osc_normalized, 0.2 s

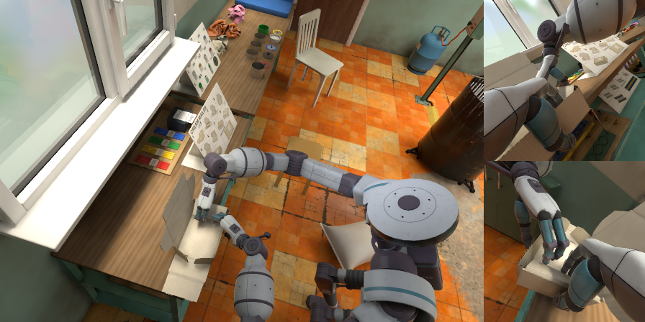R 829 -65 44, 0 0 -100, 9 100 0, 49, tips 21 18 153, 29 86 153, 6 90 153. L 735 -19 39, 41 -24 -88, -77 42 -47, 62, tips 21 -16 153, 30 -98 154, 6 -99 155. Base. Camera 629 639 1328, 8 -64 -77, -95 -27 13

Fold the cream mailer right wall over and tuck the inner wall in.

[-0.004, -0.020, 0.000, 0.000, 0.000, 0.000, 0.46, 0.001, 0.030, -0.007, 0.002, -0.047, -0.012, 0.000, -0.039, -0.003, 0.000, -0.011, -0.008, 0.000, 0.000, 0.000, -0.05, 0.000, 0.000, 0.000, 0.000, 0.000, 0.000, 0.000, 0.000, 0.000, 0.000, 0.000, 0.000]
